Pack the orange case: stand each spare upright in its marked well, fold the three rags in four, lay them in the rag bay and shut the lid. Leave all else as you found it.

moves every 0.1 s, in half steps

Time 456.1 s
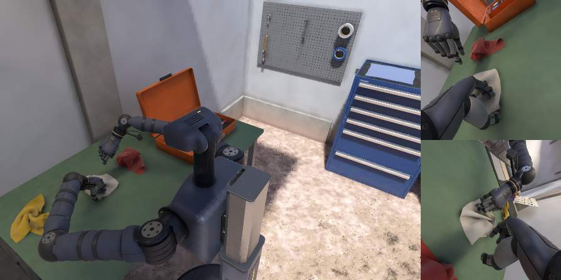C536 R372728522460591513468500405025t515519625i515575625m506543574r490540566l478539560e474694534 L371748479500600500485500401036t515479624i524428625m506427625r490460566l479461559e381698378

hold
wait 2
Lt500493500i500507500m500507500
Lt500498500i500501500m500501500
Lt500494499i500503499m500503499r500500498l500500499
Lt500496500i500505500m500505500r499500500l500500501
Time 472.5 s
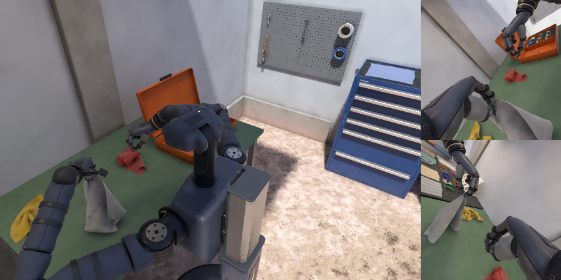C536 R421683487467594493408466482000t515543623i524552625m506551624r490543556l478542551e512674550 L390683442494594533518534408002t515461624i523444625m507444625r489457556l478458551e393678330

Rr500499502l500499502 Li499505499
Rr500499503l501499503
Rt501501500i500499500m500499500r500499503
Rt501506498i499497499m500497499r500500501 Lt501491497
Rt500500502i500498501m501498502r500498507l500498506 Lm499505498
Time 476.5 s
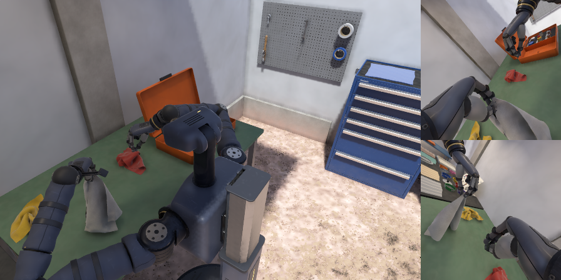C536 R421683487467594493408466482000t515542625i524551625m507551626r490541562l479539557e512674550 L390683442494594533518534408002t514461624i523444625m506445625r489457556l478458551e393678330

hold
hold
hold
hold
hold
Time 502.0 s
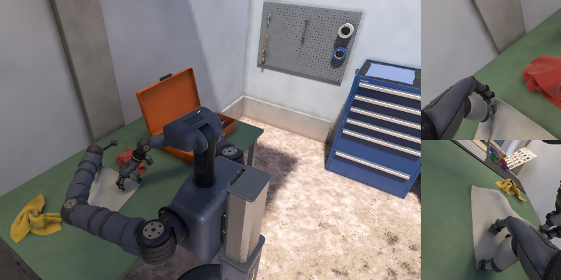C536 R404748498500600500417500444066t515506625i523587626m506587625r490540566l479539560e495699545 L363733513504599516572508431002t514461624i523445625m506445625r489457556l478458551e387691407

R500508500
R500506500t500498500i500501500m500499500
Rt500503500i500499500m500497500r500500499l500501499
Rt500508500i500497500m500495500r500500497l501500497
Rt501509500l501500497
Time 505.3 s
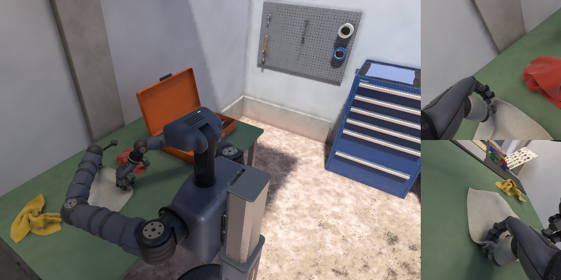C536 R400749495500600500417500444012t515534623i523562624m506560624r490541562l479540556e491700543 L363733513504599516572508431002t514461624i523445625m506445625r489457556l478458551e387691407

Rt500504499i500498499r500500497l500500498
R499504498i500498500m500498500l500500498
R497502500r499500497l500500498
R497502500t500502500l500501498
R497502500i500499500m500498500r500501498l500501498
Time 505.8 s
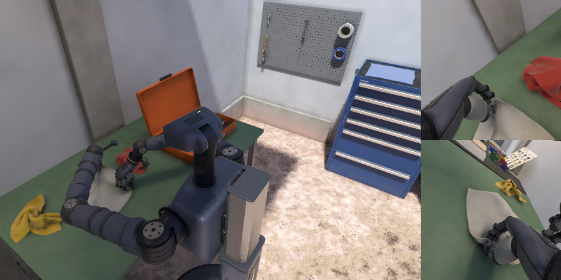C536 R400749495500600500417500444005t515538622i523559624m506557624r490541558l478541553e491700543 L363733513504599516572508431002t514461624i523445625m506445625r489457556l478458551e387691407

R499502498t501503500i500499500
R499502498i500498500m500498500r500501499l500501499
R498502497r499501499
Rt500502499i500498500m500498499
R499500498t500502499r500501499
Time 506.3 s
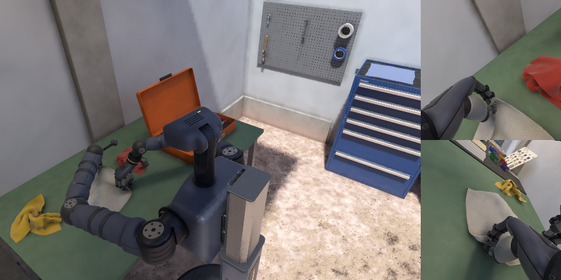C536 R399749494500600500417500444000t516540622i523556624m506555623r490542556l478542551e490700543 L363733513504599516572508431002t514461624i523445625m506445625r489457556l478458551e387691407

Rt500502500m500498500
hold
Rt500502500i500499500
Rt500503499i500498500m499498499
hold
R500494500498500501500 L500494500e499488496
R502484499497500502500 L500486497503500498500
R503470498496502505500 L502476496505500496500
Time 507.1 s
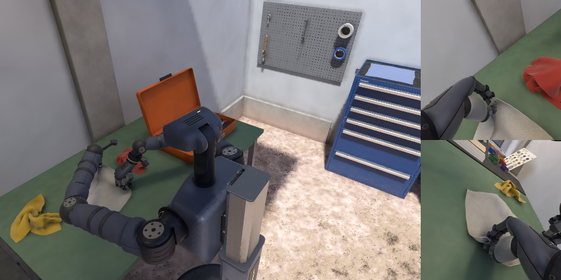C536 R399747494499600499417499444000t516541622i523555624m506553624r490543556l478542551e490700543 L363731513504599517572508431002t514461624i523445625m506445625r489457556l478458551e386690407

R503460498498502507500 L502472493505500496500
R503454498496504508500 L502468493504500495500
R505454496495504506500e515482509 L504468495504500495500
R505454496495502506500e512476509 L505462494504500495500
R505452494495502506500e510480507 L507452492505500496500
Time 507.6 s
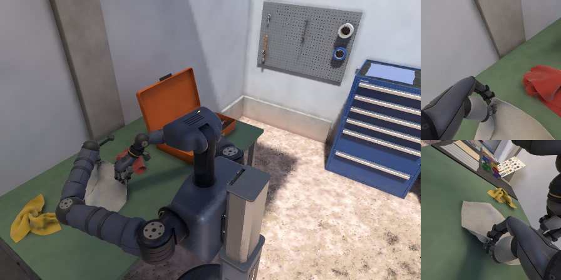C536 R400736493493600495416491447000t516541622i523555624m506553624r490543556l478542551e494695545 L364723511509598520572508431002t514461624i523445625m506445625r489457556l478458551e385687404

R505444491496502505500 L505444491505500496500
R507436490496502505500 L507440490505500496500
R508434491496500505500 L505438491
R509434488496500505500 L507440492502498496500
R507432490496502505500 L507438492504498495500
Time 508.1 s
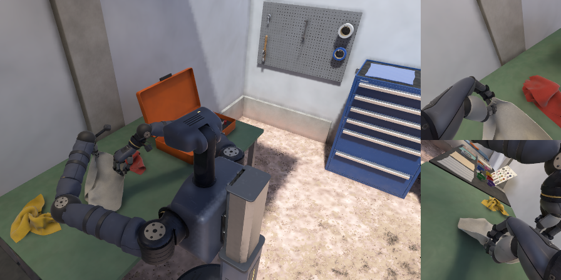C536 R401721491488599492416486448000t516541622i523555624m506554624r490543556l478542551e495690546 L366709509511597524572509432002t514461624i523445625m506445625r489457556l478458551e385681402

R509432488 L508440491504500495500e500468490
R507432487497500502500 L507438490503500498500
R507434487496500505500 L507440490503500498500
R507434490496502505500 L507440492502500496500
R507432490496502505500 L507440492502500496500
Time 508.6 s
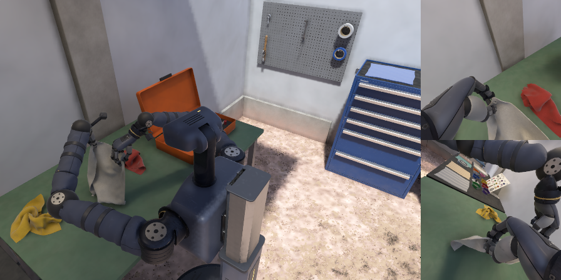C536 R403701487483598490416480450000t516541622i523555624m506554624r490543556l478542551e495683546 L368691507515595527573508432002t514461624i523445625m506445625r489457556l478458551e385673401

R507434490496500505500e502468499 L510440493503500498500
R509436488496500505500 L505444491503498498500
R507442490498502504500 L505448494503500498500
R505452491498502504500 L505458494503500498500
R504464495 L504470495
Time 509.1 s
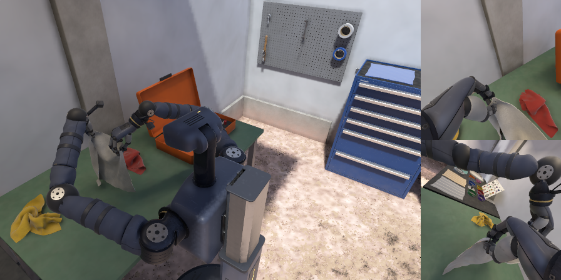C536 R405685484478597487416475451000t516541622i523555624m506554624r490543556l478542551e495676546 L370677505517594530574508433002t514461624i523445625m506445625r489457556l478458551e386667401

R502474496498500501500 L502480496
R500486497 L502488499
R500494500
L500500500502500499500
hold
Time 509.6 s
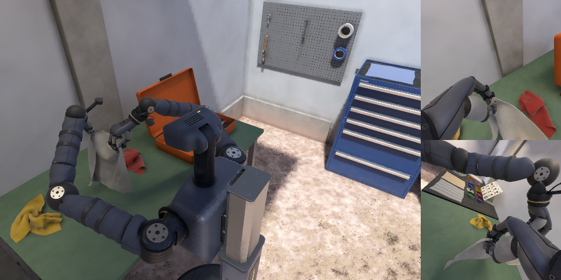C536 R405681484478597487417474451000t516541622i523555624m506554624r490543556l478542551e495674545 L370674505517594530574508433002t514461624i523445625m506445625r489457556l478458551e386666401

hold
hold
hold
hold
hold
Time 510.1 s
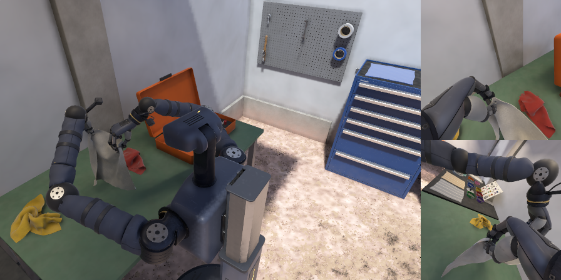C536 R405681484478597487417474451000t516541622i523555624m506554624r490543556l478542551e495674545 L370674505518594531574508433002t514461624i523445625m506445625r489457556l478458551e386666401

hold
hold
hold
hold
hold
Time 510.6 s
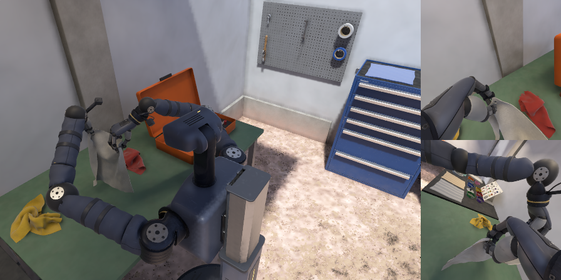C536 R405682484478597487417474451000t516541622i523555624m506554624r490543556l478542551e495674545 L370674505518594531574508433002t514461624i523445625m506445625r489457556l478458551e386666401

hold
hold
hold
hold
hold
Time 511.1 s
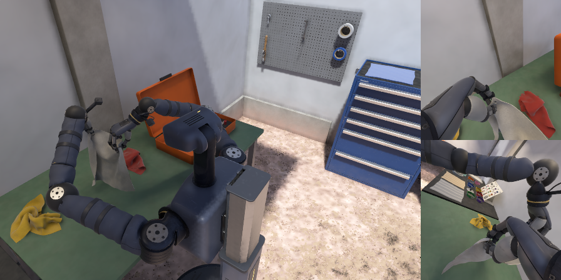C536 R405682484478597487417474451000t516541622i523555624m506554624r490543556l478542551e495674545 L370674505518594531574508433002t514461624i523445625m506445625r489457556l478458551e386666401

hold
hold
hold
hold
hold
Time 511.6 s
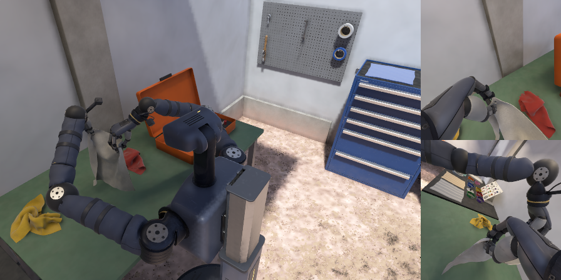C536 R405682484478597487417474451000t516541622i523555624m506554624r490543556l478542551e495674545 L370674505518594531574508433002t514461624i523445625m506445625r489457556l478458551e386666401

hold
hold
hold
hold
hold
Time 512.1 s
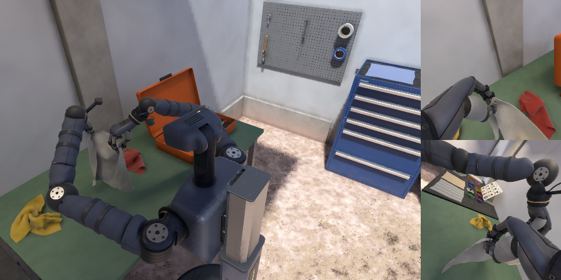C536 R405682484478597487417474451000t516541622i523555624m506554624r490543556l478542551e495674545 L370674505518594531574508433002t514461624i523445625m506445625r489457556l478458551e386666401

hold
hold
R502500499 L500498500498502501500
L501500502500506503500
R501502502 L501500502501512504500
R501502502 L501502502500516507500
